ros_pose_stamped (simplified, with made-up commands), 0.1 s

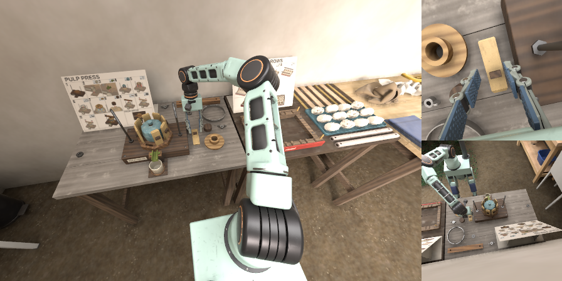R 576 97 62, -22 0 -98, 1 100 0, 46. Base. Camera -5 121 668, 62 -12 -78, -19 -98 0
pose: {position: {x: 0.5762, y: 0.0971, z: 0.0622}, orientation: {x: -0.004, y: -0.994, z: -0.001, w: 0.111}}
gripper: {position: 0.0459}
base: {forward: 0.0000, left: 0.0000, turn_left: 0.000}

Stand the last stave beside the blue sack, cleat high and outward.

pose: {position: {x: 0.5768, y: 0.0971, z: 0.0627}, orientation: {x: -0.003, y: -0.994, z: -0.001, w: 0.106}}
base: {forward: 0.0001, left: 0.0001, turn_left: 0.000}
